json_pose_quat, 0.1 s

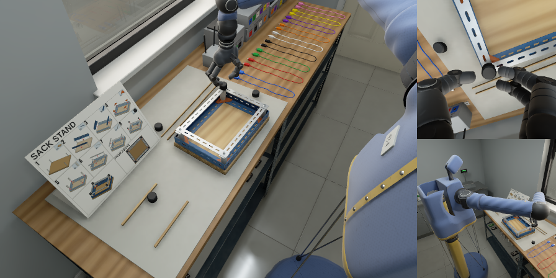R 679 -548 140, 1 1 -100, 64 77 1, 40, tips 0 -32 158, 15 30 160, -15 30 160. Base. Camera 369 443 987, 24 -59 -77, -94 -35 -2
{"arm": {"position": [0.679, -0.548, 0.140], "rotation": [0.003, 0.339, 0.941, 0.005], "gripper": 0.040, "thumb": [0.000, -0.032, 0.158], "index": [0.015, 0.030, 0.160], "middle": [-0.015, 0.030, 0.160]}, "base": [0.000, 0.000, 0.000]}

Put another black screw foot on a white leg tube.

{"arm": {"position": [0.661, -0.561, 0.150], "rotation": [-0.001, 0.243, 0.970, 0.003]}}
